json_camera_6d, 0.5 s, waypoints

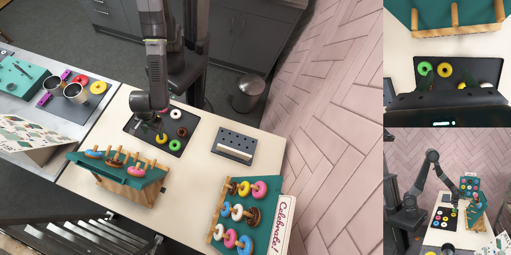R -174 28 847, 2 54 84, -93 -29 21, 69. Base. Camera 888, -1 -41 -91
{"arm": {"position": [-0.174, 0.028, 0.847], "rotation": [-0.361, 0.790, -0.495, -0.932, -0.294, 0.210], "gripper": 0.069}, "base": [0.000, 0.000, 0.000]}

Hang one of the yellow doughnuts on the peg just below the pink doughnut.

{"arm": {"position": [-0.151, 0.045, 0.910], "rotation": [-0.369, 0.846, -0.384, -0.930, -0.331, 0.163], "gripper": 0.069}, "base": [0.000, 0.000, 0.000]}
